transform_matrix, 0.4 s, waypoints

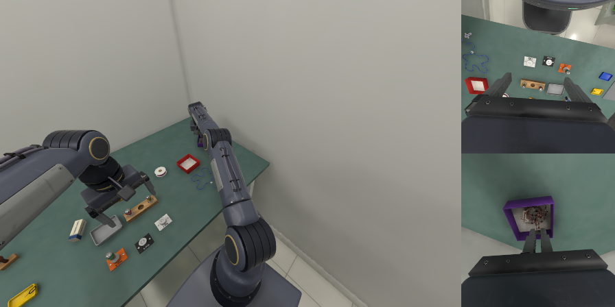R 643 -580 54, 18 -22 -96, 78 63 0, 9. L 373 -62 242, 0 0 -100, 0 100 0, 110. Camera 23 -67 658, 44 -57 -70, -79 -61 0
right matrix: -0.604 0.776 0.180 0.643 0.744 0.631 -0.220 -0.580 -0.285 0.001 -0.959 0.054; gripper: 0.009
left matrix: -1.000 0.000 -0.001 0.373 0.000 1.000 0.001 -0.062 0.001 0.001 -1.000 0.242; gripper: 0.110

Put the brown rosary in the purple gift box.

right matrix: -0.604 0.776 0.182 0.648 0.744 0.630 -0.223 -0.588 -0.288 0.001 -0.958 0.030; gripper: 0.007
left matrix: -1.000 0.000 0.000 0.373 0.000 1.000 0.000 -0.062 0.000 0.000 -1.000 0.242
